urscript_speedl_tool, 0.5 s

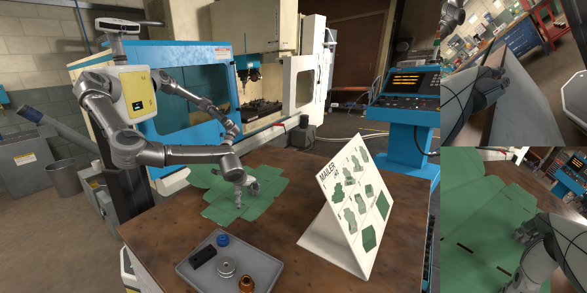R 57 535 745, -4 100 5, 63 -1 78, 91, tips 10 -2 134, 25 104 135, 5 107 135, -11 105 131. L -50 558 1164, -13 97 -20, 55 24 80, 38, tips 30 -104 101, 28 -151 109, 5 -165 111, -18 -154 107. Base. Camera 1404, -3 36 93, 100 9 0

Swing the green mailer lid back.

speedl(in_tool([-0.001, 0.000, 0.001, 0.00, 0.00, 0.00]), a=5) # right
rq_move(24) # right
set_thumb([0.000, 0.000, 0.000]) # right
set_index([0.000, 0.000, 0.000]) # right
set_middle([0.002, -0.004, 0.002]) # right
set_ring([0.000, 0.000, 0.000]) # right
speedl(in_tool([-0.122, -0.062, -0.012, 0.07, -0.02, -0.10]), a=5) # left
rq_move(162) # left
set_thumb([0.000, 0.000, 0.000]) # left
set_index([0.000, 0.000, 0.000]) # left
set_middle([0.000, 0.000, 0.000]) # left
set_ring([-0.002, -0.004, -0.004]) # left
set_base([0.000, 0.000, 0.000])
